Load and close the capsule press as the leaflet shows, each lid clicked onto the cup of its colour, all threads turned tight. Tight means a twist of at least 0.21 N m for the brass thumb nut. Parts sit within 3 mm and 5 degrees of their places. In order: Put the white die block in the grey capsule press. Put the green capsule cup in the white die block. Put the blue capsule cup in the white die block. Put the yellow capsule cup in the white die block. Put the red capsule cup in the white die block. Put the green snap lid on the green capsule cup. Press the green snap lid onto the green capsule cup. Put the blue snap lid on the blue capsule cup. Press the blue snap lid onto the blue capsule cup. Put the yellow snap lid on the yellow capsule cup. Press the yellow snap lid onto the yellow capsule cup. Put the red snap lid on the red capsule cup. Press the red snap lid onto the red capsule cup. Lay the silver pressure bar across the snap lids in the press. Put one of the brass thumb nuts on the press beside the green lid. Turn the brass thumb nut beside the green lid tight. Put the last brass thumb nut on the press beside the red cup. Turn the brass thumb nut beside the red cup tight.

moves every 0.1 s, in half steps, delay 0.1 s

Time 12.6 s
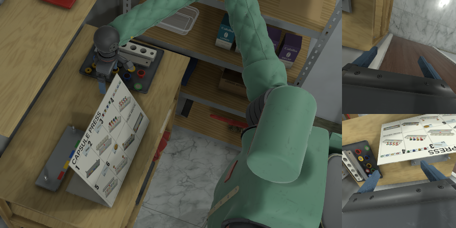C557 R475828492500600500469500405110e582754559 L380859367500600500473500404110e455812264

R503512529500536500460
R503514533500536500460
R504514537500536500477
R506514541502536499500e503506501
R505516543502536499500e503504501
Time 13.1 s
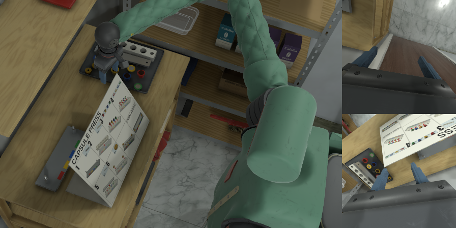C557 R475833501500600500442500419062e587757560 L380859367500600500473500404110e455812264

R502516542501536502500e503508501
R504518542501536502500
R505516543500536500500
R503516544500536500500
R502516542500536500500
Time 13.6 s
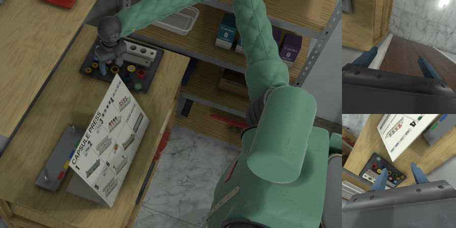C557 R476838514500600500417500444062e592760561 L380859367500600500473500404110e455812264

R504514542502536499500
R504514542502534499500
R504516542501534502500e496502500
R504516542501536502500
R504516542500536500500
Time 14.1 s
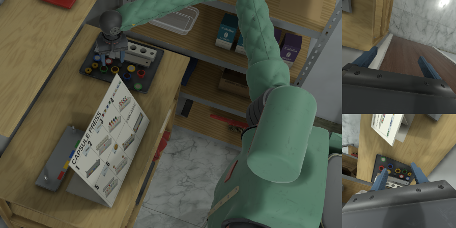C557 R476843526500600500403500475062e596762562 L380859367500600500473500404110e455812264

R503518544500536500500
R503516544502536499500
R505514543502536499500
R504516542501534502500
R504516542501534502500
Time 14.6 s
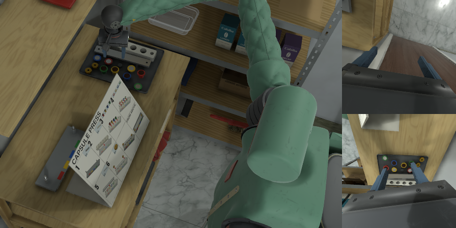C557 R477850540500600500401500513062e599765562 L380859367500600500473500404110e455812264

R504514542500534500500
R505516543500536500500e482498499
R505516543502536499500
R503514544502536499500
R504516542500536500500
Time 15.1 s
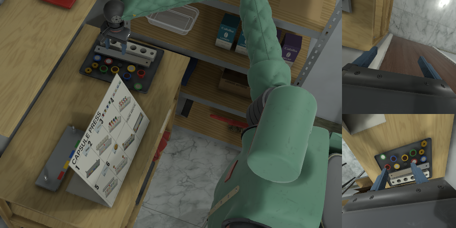C557 R477855551501600500409501542062e600766562 L380859367500600500473500404110e455812264

R504516542501536502500
R504516542501536502500
R505516543500536500500
R504514542502534499500
R502516542502536499500
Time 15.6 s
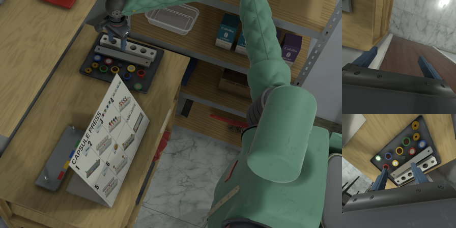C557 R478860564500600499429501571062e600768562 L380859367500600500473500404110e455812264

R504516542500536500500
R505514543501536502500e473498498
R505514543501536502500
R502514542502534499500
R504516542502534499500
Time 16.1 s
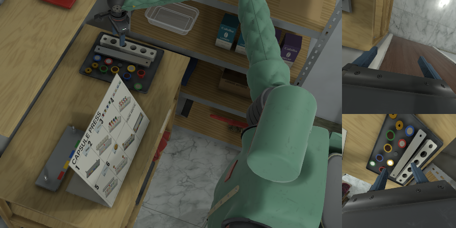C557 R478866576500600499457501590062e598768562 L380859367500600500473500404110e455812264

R502514542500536500500
R505516543500536500500
R504516542503536501500
R505514543503536501500
R504514542500534500500
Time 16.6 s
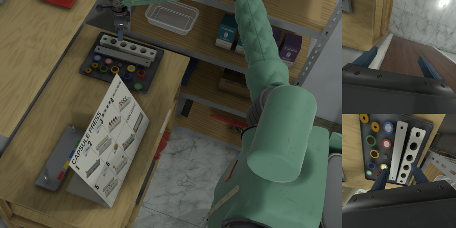C557 R478871589500600500491500600062e595770562 L380859367500600500473500404110e455812264

R504512535500534500500
R502508527500536500500e461502494
R502504521500536500500
R502502514503534501500
R504500505502520499500
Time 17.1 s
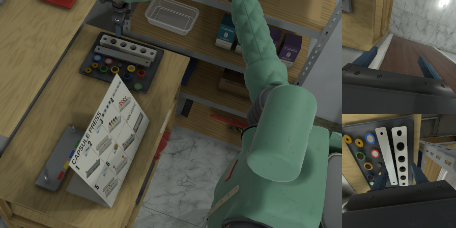C557 R478875598500600500528500596062e591771561 L380859367500600500473500404110e455812264

hold
hold
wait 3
R503494497
R505492496
hold
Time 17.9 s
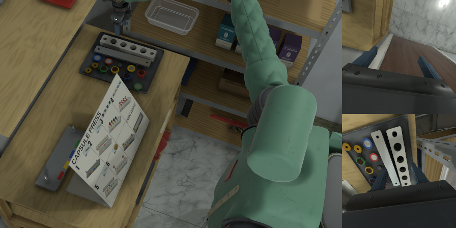C557 R479875598501600500530500595062e592771561 L380859367500600500473500404110e455812264

hold
R503502497
R511534495
R523566493
R529574492
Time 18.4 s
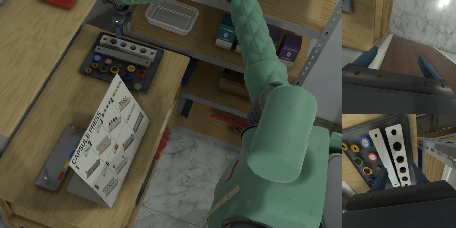C557 R481883598501600500530500595062e591773561 L380859367500600500473500404110e455812264

R529566492
R530558490e481520497
R530550488e481516497
R517532493e477518496
R507522497e470514495
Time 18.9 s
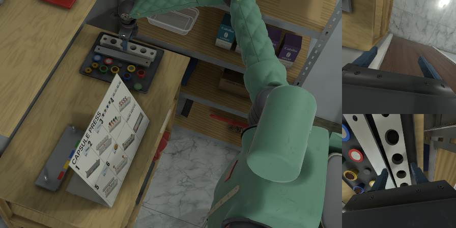C557 R488899596501600500530500595062e592777561 L380859367500600500473500404110e455812264

R501514497
R499508498
hold
hold
R503494497501500502460
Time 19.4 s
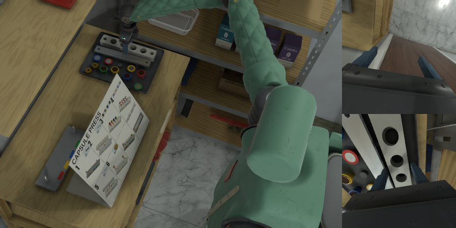C557 R488902596501600500530500595062e590778561 L380859367500600500473500404110e455812264

R503494497501500502460
R501494497500500500460
hold
hold
hold
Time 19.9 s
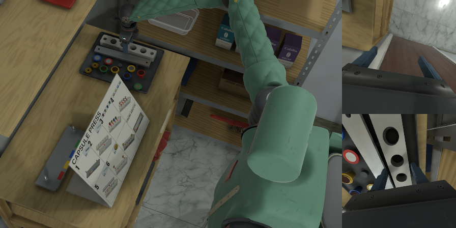C557 R488902596500600500530500595058e591778561 L380859367500600500473500404110e455812264

R504496498500500500460
R504496498500500500490
R504496498500500500490
R501496497500500500490
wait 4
R501482497
R501468497500502500500
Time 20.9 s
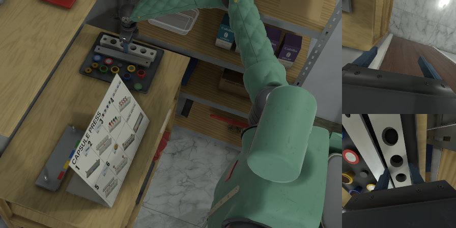C557 R488902596500600500530500595049e591778561 L380859367500600500473500404110e455812264

R494456491500510500500
R485446480500520500500
R463446461501524502500
R443456445500524500500
R432464433500524500500e427488491
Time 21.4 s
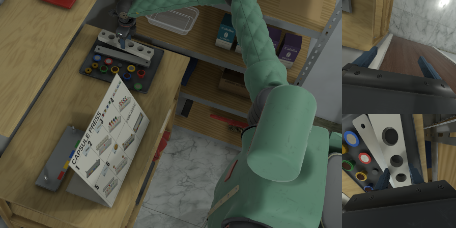C557 R480890589500600500546500589049e590775561 L380858367500600500474500404110e455812264

R432468428500524500500
R436468429500524500500
R437468426500524500500
R441470425500522500500
R441472420500522500500e425490481
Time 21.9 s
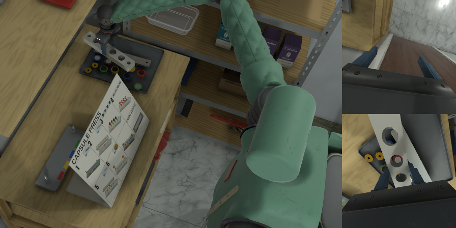C557 R462883569500600500565500576049e577771559 L380859367500600500473500404110e455812264

R443472418500524500500
R445474419500524500500
R448478415500524500500
R453480416500522500500e425496475
R453480411500524500500e421494472
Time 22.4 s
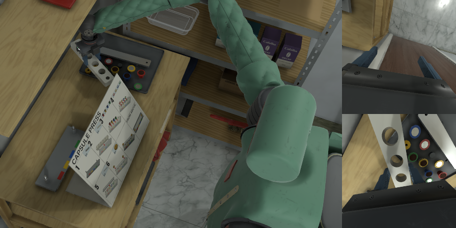C557 R448879549500600500580500560049e562767554 L380859367500600500473500404110e455812264

R457480410500524500500e428494471
R460482406501524502500
R464486407500522500500
R465488409500522500500
R467490403500524500500
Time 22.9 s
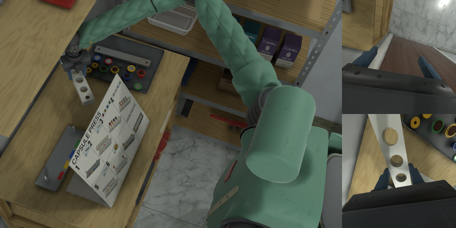C557 R436876524500600500591500541049e548765548 L380859367500600500473500404110e455812264

R472492399500524500500e426502461
R476494400500524500500e427496459
R480496402500524500500
R483496399500524500500
R485498400500524500500
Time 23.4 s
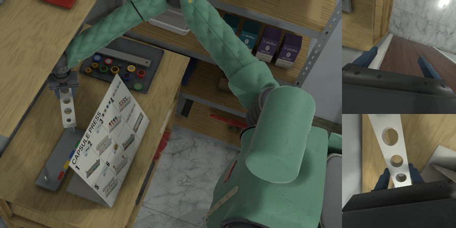C557 R428876495500600500599500515049e534763540 L380859367500600500473500404110e455812264

R490502401500522500500
R491504398500524500500e433512452
R494504401500524500500e437508452
R498506399500522500500e436510448
R500510400500524500500e441516451
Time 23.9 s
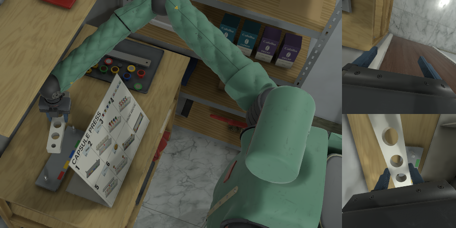C557 R426879467500600500600500492049e520762529 L380859367500600500473500404110e455812264

R501508413498524501500e450516456
R504506431498524501500
R505504448500524500500
R505500465500522500500
R504498483500514500500
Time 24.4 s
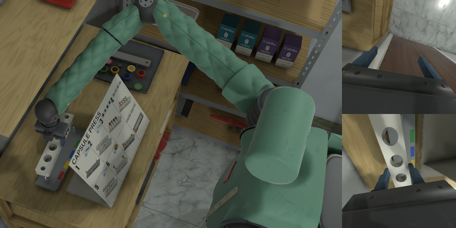C557 R426881450500600500596500472049e512763522 L380859367500600500473500404110e455812264

hold
hold
hold
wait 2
R503496503
hold
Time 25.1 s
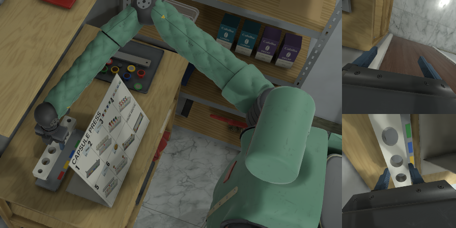C557 R427882449500600500595500468049e511763521 L380859367500600500473500404110e455812264

hold
hold
R512500497
R522508495
R518514497
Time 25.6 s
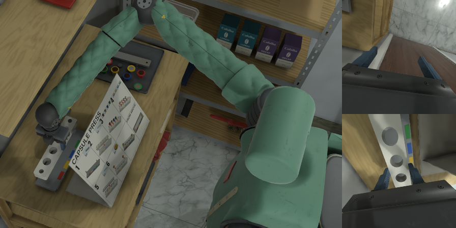C557 R429883449500600500595500468049e512764522 L380859367500600500473500404110e455812264

R508518499
R503516501
R503514501
hold
hold
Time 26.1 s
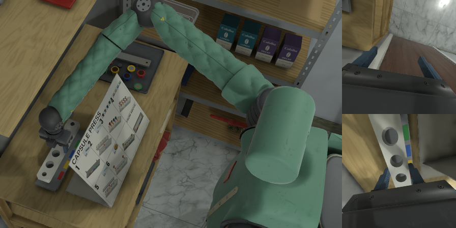C557 R429888449500600500595500468049e511767522 L379859367500600500473500404110e455812264

R502494499
hold
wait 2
R503498501500502500500
R503500501
R504502498
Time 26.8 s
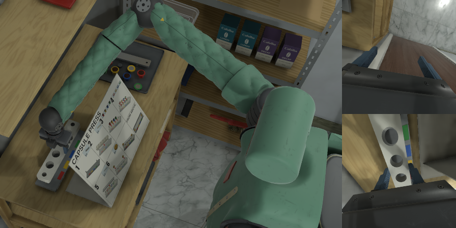C557 R429889449500600500594500467049e511767521 L380859367500600500473500404110e455812264

R502504499
R503506501
R503504501
hold
hold
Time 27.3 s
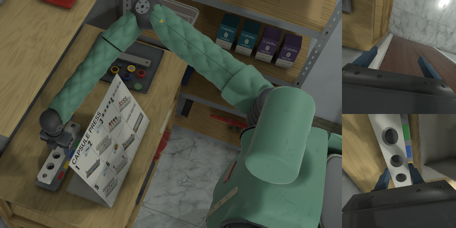C557 R429891449500600500594500467049e511769521 L380859367500600500473500404110e455812264

hold
R502510499
R502524499e481524486
R503518501
R503504501
R503506501
